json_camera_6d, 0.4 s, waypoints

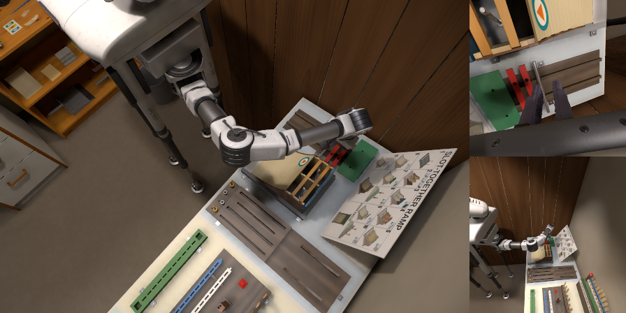R 339 -56 1060, -8 19 98, -75 -66 7, 17. Base. Camera 1106, -9 -40 -91
{"arm": {"position": [0.339, -0.056, 1.060], "rotation": [-0.656, 0.729, -0.197, -0.751, -0.657, 0.070], "gripper": 0.017}, "base": [0.000, 0.000, 0.000]}

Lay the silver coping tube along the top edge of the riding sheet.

{"arm": {"position": [0.392, -0.110, 1.111], "rotation": [-0.647, 0.747, -0.153, -0.752, -0.592, 0.289], "gripper": 0.017}, "base": [0.000, 0.000, 0.000]}
